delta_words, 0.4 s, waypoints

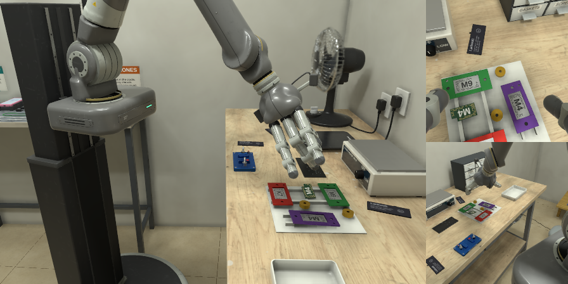R 233 303 695, 58 78 -24, -34 -4 -94, 112, tips 0 -69 176, 30 125 157, 0 67 178, -30 125 157. Camera 459, 0 38 93, 100 1 0

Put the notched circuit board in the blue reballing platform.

R right 26 down 25 away 20 cw 1 tipright 5t500500500i500500500m500500500r500500500
